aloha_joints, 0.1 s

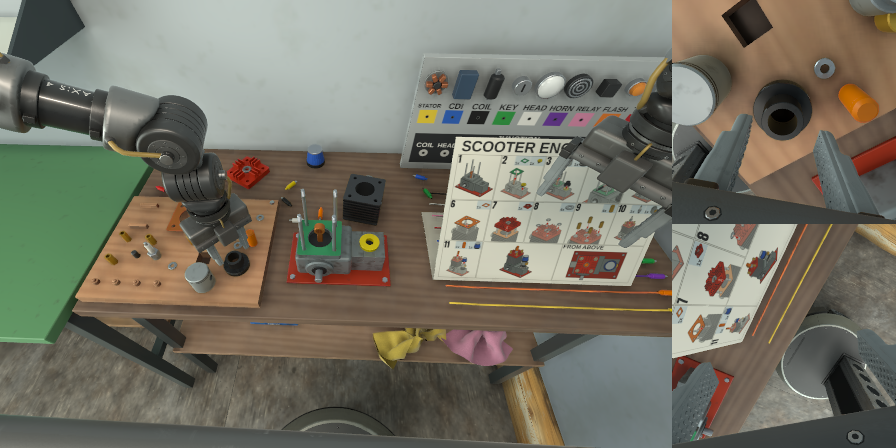R joints 140 46 -131 125 -69 25 -150, 429 -341 267, 0 0 -100, -76 -65 0, 110. L joints 103 31 -125 115 -60 -1 35, 465 238 63, 0 0 -100, 70 -71 0, 50. Torso joints 743. Base. Camera 125 4 608, 61 3 -79, 5 -100 0
[1.804, 0.535, -2.180, 2.003, -1.045, -0.012, 0.613, 0.45, 2.439, 0.798, -2.295, 2.176, -1.213, 0.438, -2.611, 1.00, 0.743, 0.000, 0.000, 0.000]

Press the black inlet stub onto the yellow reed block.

[1.792, 0.534, -2.184, 1.996, -1.040, -0.022, 0.609, 0.45, 2.440, 0.797, -2.294, 2.176, -1.213, 0.439, -2.610, 1.00, 0.743, 0.000, 0.000, 0.000]
